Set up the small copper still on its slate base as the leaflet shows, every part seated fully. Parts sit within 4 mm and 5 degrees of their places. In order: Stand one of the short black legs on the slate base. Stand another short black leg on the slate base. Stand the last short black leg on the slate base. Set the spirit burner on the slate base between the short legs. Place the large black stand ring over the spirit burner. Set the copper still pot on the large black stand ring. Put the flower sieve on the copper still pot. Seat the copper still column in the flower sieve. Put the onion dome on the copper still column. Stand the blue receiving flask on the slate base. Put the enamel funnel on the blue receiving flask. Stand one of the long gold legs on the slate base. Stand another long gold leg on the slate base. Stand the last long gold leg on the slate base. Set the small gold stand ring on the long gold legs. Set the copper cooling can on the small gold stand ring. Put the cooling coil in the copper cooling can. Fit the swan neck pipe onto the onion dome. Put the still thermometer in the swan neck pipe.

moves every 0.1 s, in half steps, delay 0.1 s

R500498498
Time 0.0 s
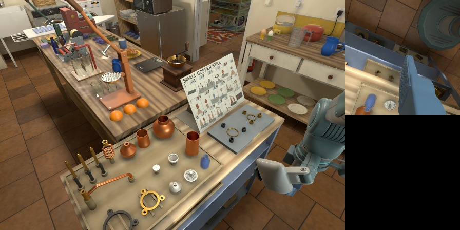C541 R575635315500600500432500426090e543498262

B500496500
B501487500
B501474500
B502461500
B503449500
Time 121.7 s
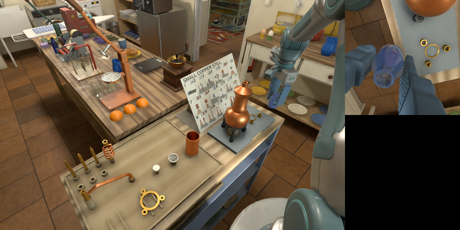C541 R606636425500600498493502600038e581524347

R505556600504530498500
R496566593504526500500
R489576584504522500500
R488588568502516500500
R491598545502510500500
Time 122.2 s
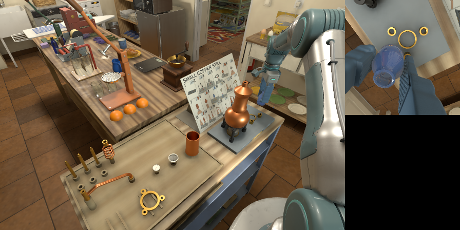C541 R606654448500600498515501599038e583551364

R495600525504506500500
R495590509
R496570500
R498550496
R498530496500500500500
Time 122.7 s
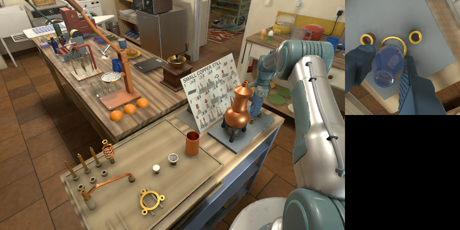C541 R605675452500600500518500598038e583567369

hold
hold
hold
hold
R500504498
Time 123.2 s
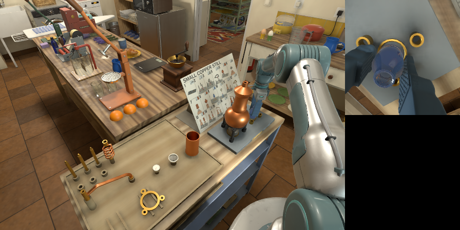C541 R605677452500600500518500598038e583568370

R500510498
R500516498
R500512498
R500508496
hold
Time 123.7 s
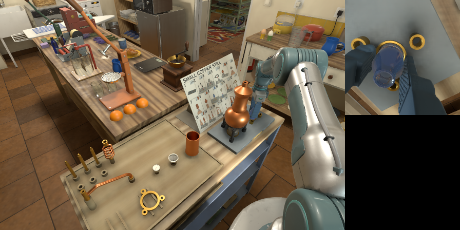C541 R605680452500600500518500598038e583571370

hold
R500500496500500500516
hold
hold
R500500496
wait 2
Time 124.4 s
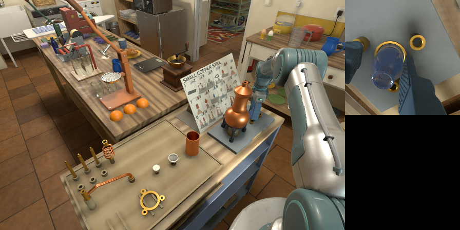C541 R605681452500600500518500598054e583571370

R500494498
R500492500
R500482500
R500464498
R500438498
R500412496
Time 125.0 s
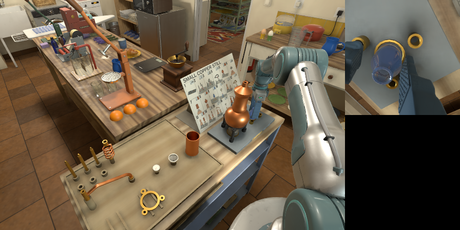C541 R605676453500600500518500598054e583567370

R501396490500498500500
R501390478500496500500
R503396455500494500500
R503404435500492500500
R503416417500488500500
